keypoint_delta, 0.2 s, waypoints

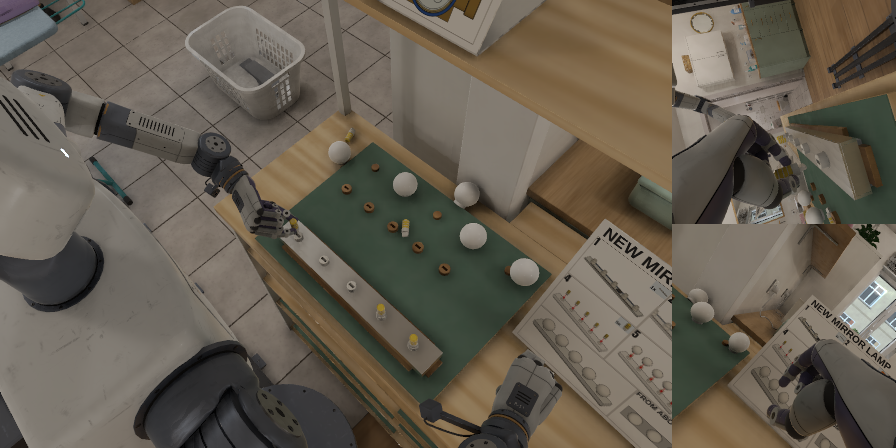R 205 887 231, 28 88 38, 51 -47 72, 13, tips 15 27 124, 15 67 126, 6 44 74, -10 40 66, -21 39 59. L -202 923 564, 87 49 -7, 7 2 100, 3, tips 17 -34 124, 16 -60 125, 7 -44 66, -10 -42 59, -21 -40 53. Base. Camera 1022, -10 85 52, 99 12 0

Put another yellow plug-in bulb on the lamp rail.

R500500500498503497503498504t500500500i500500500m500500500r500500500l499500500 L500506499501499497501500506t500495499i501506498m500500499r500501500l501501501 B500500500
